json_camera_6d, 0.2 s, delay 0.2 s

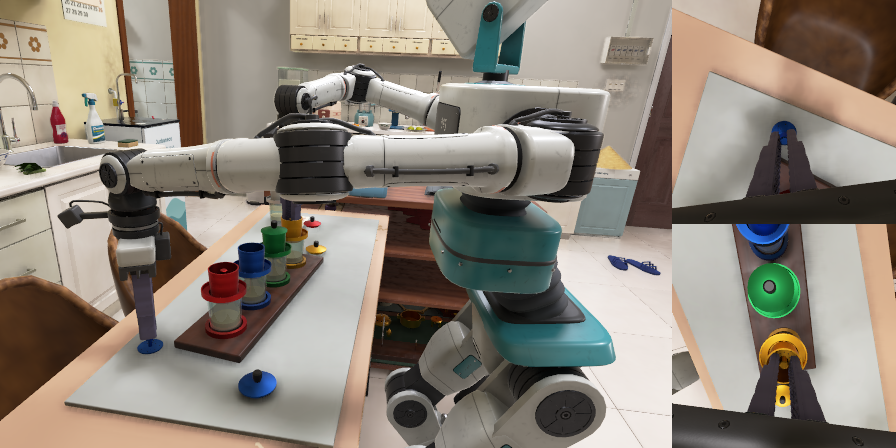R -102 -15 967, -4 95 32, -84 -21 51, 14. L -306 169 685, -4 95 32, -37 -31 87, 10. Base. Camera 439, 4 -95 -32
{"right": {"position": [-0.102, -0.015, 0.967], "rotation": [-0.546, 0.249, -0.800, -0.837, -0.210, 0.506], "gripper": 0.014}, "left": {"position": [-0.306, 0.169, 0.685], "rotation": [-0.928, 0.081, -0.363, -0.369, -0.313, 0.875], "gripper": 0.010}, "base": [0.000, 0.000, 0.000]}

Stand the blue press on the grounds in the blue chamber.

{"right": {"position": [-0.102, -0.019, 0.966], "rotation": [-0.546, 0.247, -0.800, -0.836, -0.210, 0.506], "gripper": 0.014}, "left": {"position": [-0.306, 0.163, 0.683], "rotation": [-0.928, 0.081, -0.364, -0.370, -0.314, 0.874], "gripper": 0.007}, "base": [0.000, 0.000, 0.000]}
